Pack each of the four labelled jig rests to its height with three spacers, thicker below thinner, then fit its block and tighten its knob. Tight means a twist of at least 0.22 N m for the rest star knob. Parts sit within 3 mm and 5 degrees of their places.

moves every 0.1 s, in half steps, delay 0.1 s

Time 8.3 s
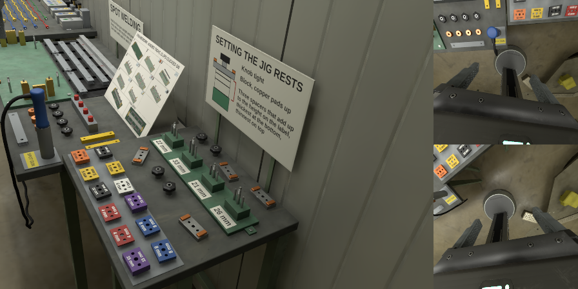C532 R390587393500600500527500404110e406511332 L370587476500600500527500404110e354511536

hold
B501500504
B503500513
B507500526
R501500504 B511500538
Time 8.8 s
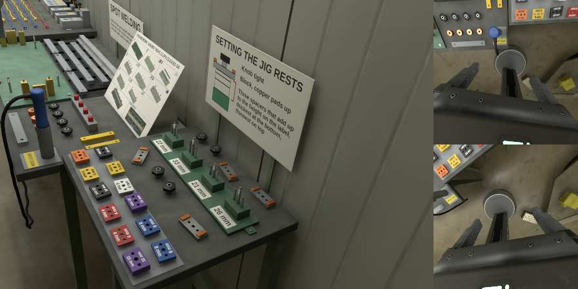C532 R392587396500600501530500405110e411511337 L369587479500600500530500405110e350511538

L501502506 B513501550
B515501559
B518501566
B519501570
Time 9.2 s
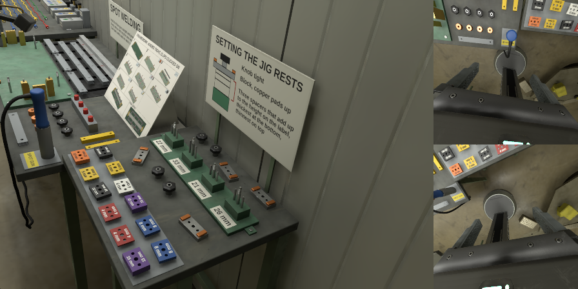C532 R401587419500600500549500413110e429511361 L362587496500600500549500413110e334511549

R500500502 B520501575
B520501575
B520501572
B519501569
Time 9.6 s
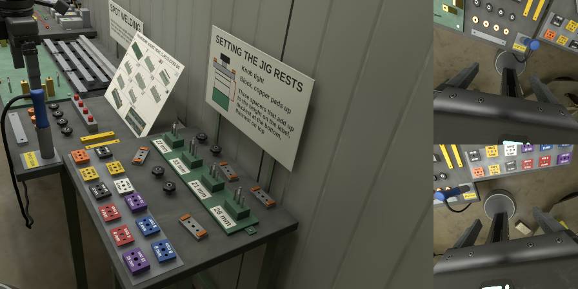C532 R406587443500600500565500424110e446511396 L352587510500600500565500424110e311511557

B517501562
B514501554
B511501543
B509501532
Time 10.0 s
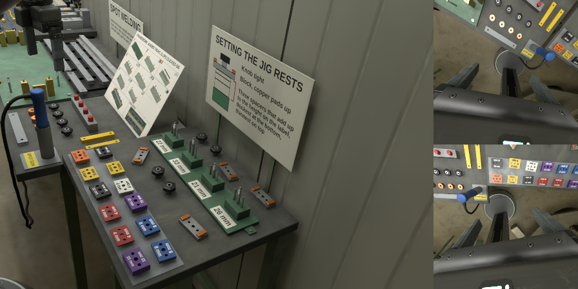C532 R405587464500600500577500436110e453511423 L341587521500600500577500436110e293511560

R501498494 B506500519
hold
L503498496
hold
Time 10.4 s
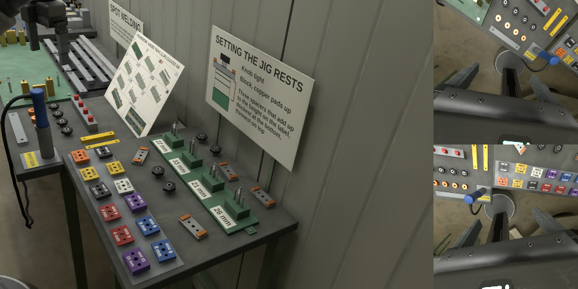C532 R405587468500600500579500439110e454511429 L338587522500600500579500439110e289511560

hold
hold
hold
hold
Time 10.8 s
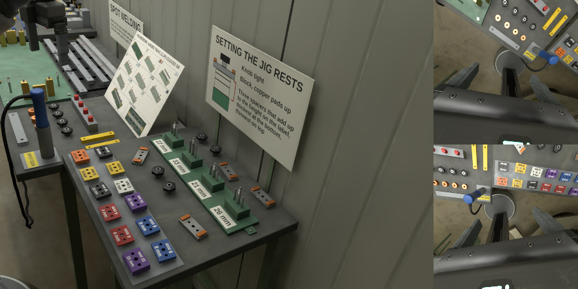C532 R405587467500600500579500439110e454511429 L338587522500600500579500439110e290511560

hold
R501502496500502500460
R506514493498510502460e504500493
R512528490498520502460e505500485
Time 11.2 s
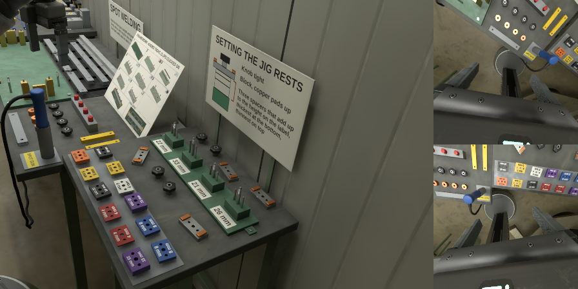C532 R405589466500600500577500436094e454511428 L339587522500600500579500439110e290510560

R515538487498526502460e508502481
R518540483497530504470e512508482
R518540481497530504500e514510480
R518542483497530504500e489474475
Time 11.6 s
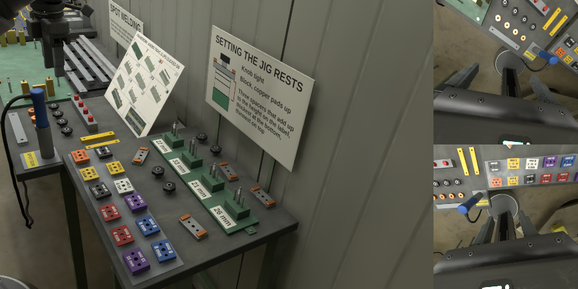C532 R410599463497600497560500420050e456512424 L339587522500600500579500439110e290510560

R515540485497528504500e457430471
R513536484499528504500e437416481
R513534484499528504500e435426497
R517534485499528504500e447450510
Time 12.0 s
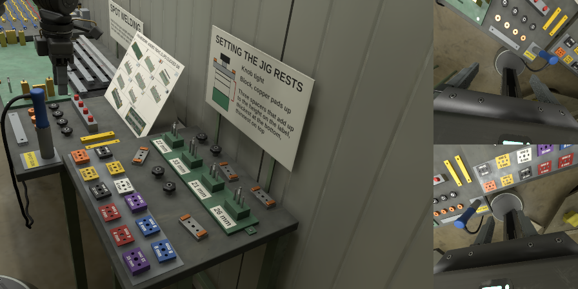C532 R413607459494600497541500409050e445497421 L338587522500600500579500439110e290510560

R524548482497536505500e494498511
R531568476496548507500e558560494
R539584469500558510500e596602469
R540588465502562511500e598618451
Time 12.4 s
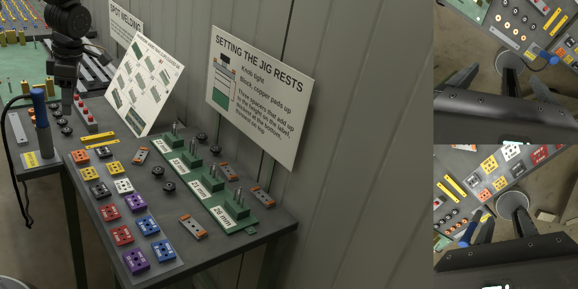C532 R419620455487599499510500400050e453506420 L338587522500600500579500439110e289511560

R538586465500562508500e589630434
R535586468500562508500e574638419
R534584472503560507500e556636407
R534584472505562507500e538632395
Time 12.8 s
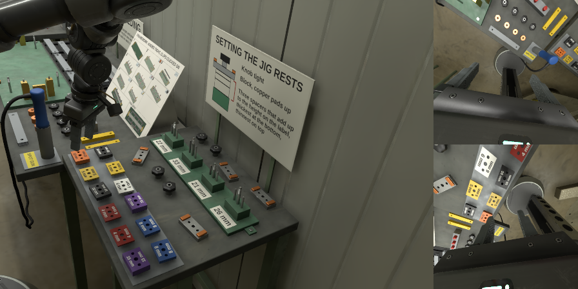C532 R428642448481598509458500409050e470536403 L338587522500600500579500439110e289511560

R537584471505562507500e518626393
R539584471507560507500e501612396
R534570474507550506500e491586412
R524550480504538503500e488556436
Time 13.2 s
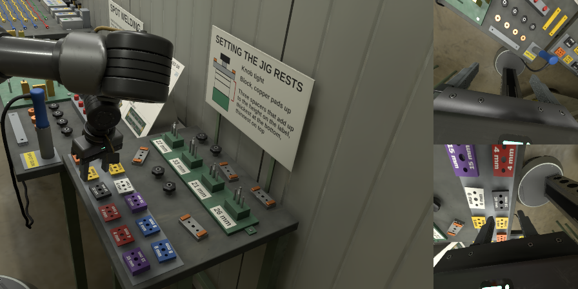C532 R435657442482596519427500432050e471560381 L339586522500600500579500439110e290510560

R514528491502522500500e491534463
R506510499e495516485
Re498504500
hold
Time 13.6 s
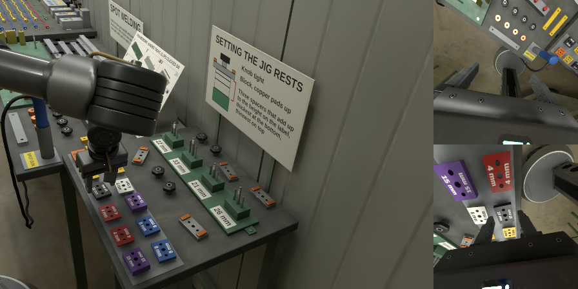C532 R437661441483596522420500439050e470564376 L339587522500600500579500439110e290510560

hold
hold
hold
R498500502
hold
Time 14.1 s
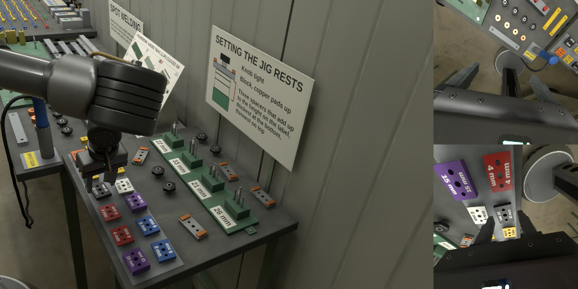C532 R437661441483596522421500439050e470564376 L339587522500600500579500439110e290511560

hold
hold
R497504504
R496510507502502500500
R496522511e502518511
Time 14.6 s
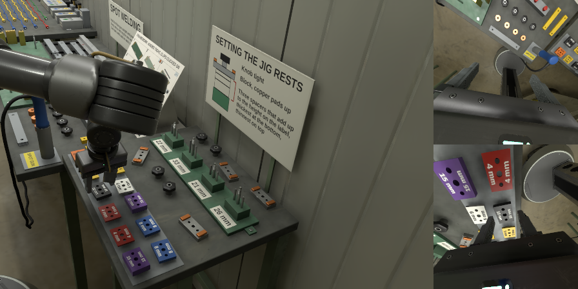C532 R436662442483596522420500440050e470565377 L339587522500600500579500439110e290511560

R496530511e503524517
R496526509
R497514505
R498506502
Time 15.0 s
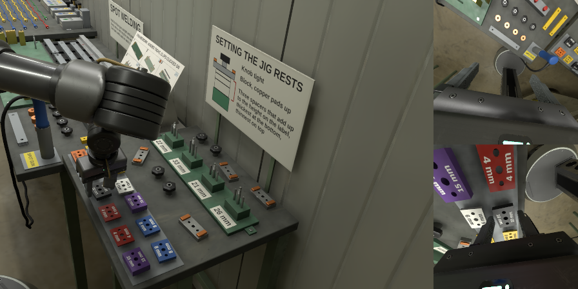C532 R435667444483596522420500440050e471569381 L339587522500600500579500439110e289511560

hold
R500500500
R500500500500500500478
hold
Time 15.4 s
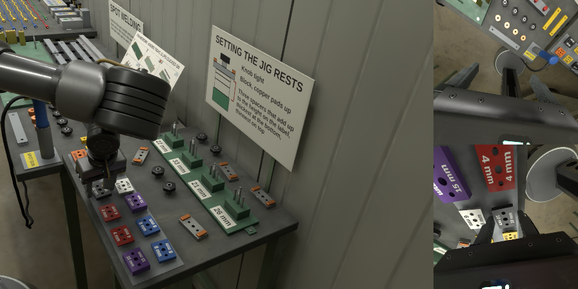C532 R435668444483596523420500440040e471569381 L339587522500600500579500439110e289511560

hold
hold
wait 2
R502482502
R504462509
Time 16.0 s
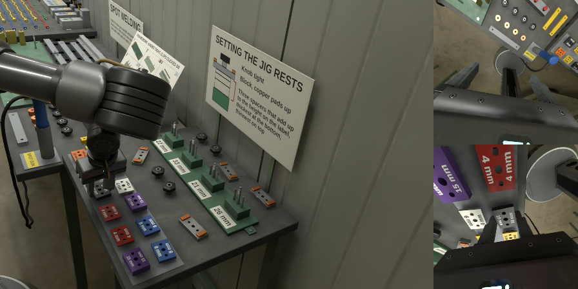C532 R435666444483596523420500440039e471568380 L339587522500600500579500439110e289511560

R518450530500502500500
R534446554
R544454572498502500500
R549468581498502500500
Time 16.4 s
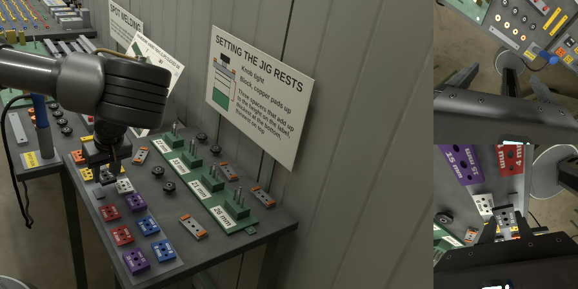C532 R442655454484596523419500441039e472562386 L338587522500600500579500439110e289511560

R552474586500502500500e508476569
R552478584500502500500e506476569
R554478585500504498500e502480572
R552478584
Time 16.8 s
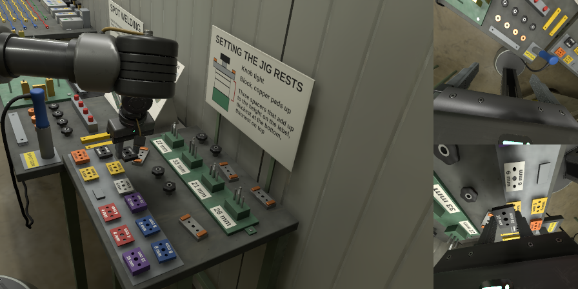C532 R454650473484596522418500443039e473558402 L339587522500600500579500439110e290511560

R550478586
R552478584500502500500
R552478584500504500500
R552480584
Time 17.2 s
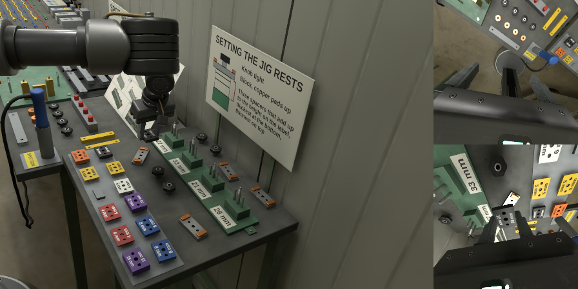C532 R464646489484596522417499444039e472556419 L339587522500600500579500439110e289511560

R552484586502502498500
R549492581
R537506559500502498500
R522518533
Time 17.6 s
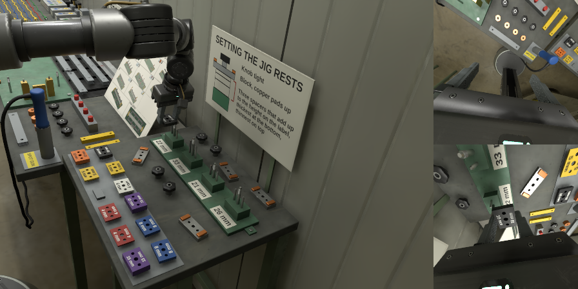C532 R474644508484596523417499445039e467556436 L339587522500600500579500439110e289511560

R510516512
hold
hold
hold
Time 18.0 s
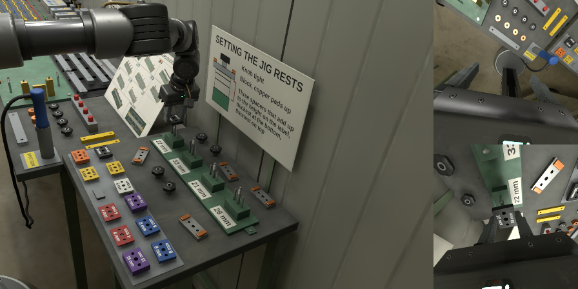C532 R476646510485596523416500445039e466557439 L339587522500600500579500439110e289511560

R503498505
R505498507500502500500
hold
R502500500
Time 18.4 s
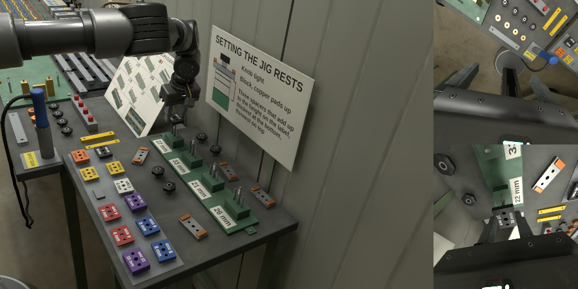C532 R477646511485596523416500446039e466558440 L339587522500600500579500439110e289511560

hold
hold
R500506500
R500512500
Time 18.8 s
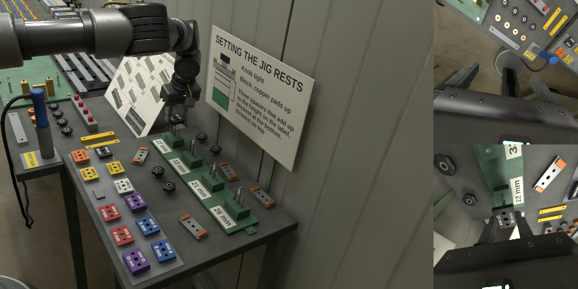C532 R477646511485596524416500446039e466558440 L339587522500600500579500439110e289511560

R500516500
R500516500
R500520500
R498526500
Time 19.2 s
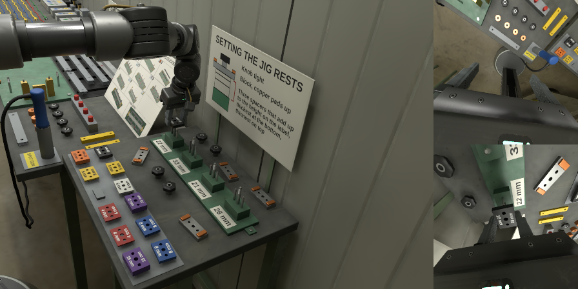C532 R477650511485596523416500446039e465560441 L339587522500600500579500439110e289511560

R498532500
R500532500
R500530500
R498528500
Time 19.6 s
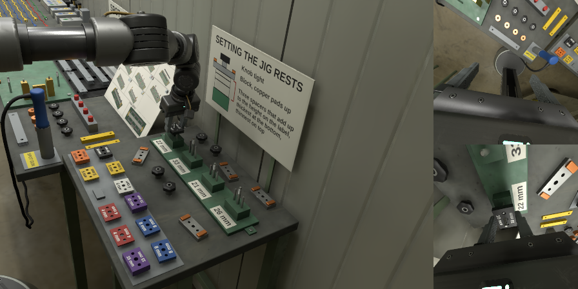C532 R477657511485596523416500446039e465565442 L339587522500600500579500439110e289511560

R500520500
R500512500
hold
R498502500
